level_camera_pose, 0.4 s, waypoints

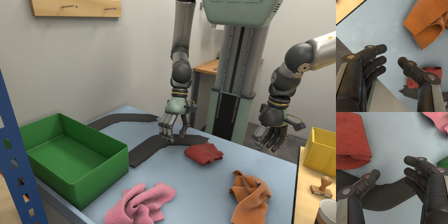R 48 416 645, -5 93 -35, -78 -26 -57, 43, tips 0 -31 145, 23 30 146, 0 30 146, -23 30 146. L 351 389 575, 0 100 -1, -93 -1 -37, 20, tips 0 20 145, 23 -18 147, 0 -18 146, -23 -18 147. Base. Camera 506, 2 44 90, 100 -5 0
R512604411495593465422474443043t500500500i500500500m500500500r500500500 L588597394500600499407499463020t500500500i500500500m500500500r500500500 B500500500

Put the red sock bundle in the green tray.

R541607413495596473412483457044 L592597391500600499407499463020t500501500i500500501
